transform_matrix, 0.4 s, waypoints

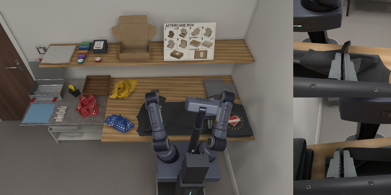R 314 -232 865, -80 1 -60, 1 100 0, 6. L 355 237 932, -80 0 -59, 1 100 -1, 4. Base. Camera -720 259 2449, 66 3 -75, 1 -100 -3
right matrix: -0.597 0.011 -0.802 0.314 0.007 1.000 0.008 -0.232 0.802 -0.001 -0.597 0.865; gripper: 0.006
left matrix: -0.594 0.009 -0.804 0.355 0.009 1.000 0.004 0.237 0.804 -0.005 -0.594 0.932; gripper: 0.004
base: 0.000 0.000 0.000

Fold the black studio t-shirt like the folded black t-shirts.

right matrix: -0.577 0.011 -0.816 0.325 0.009 1.000 0.008 -0.232 0.816 -0.003 -0.577 0.849; gripper: 0.007
left matrix: -0.578 0.013 -0.816 0.391 0.009 1.000 0.009 0.238 0.816 -0.002 -0.578 0.887; gripper: 0.000
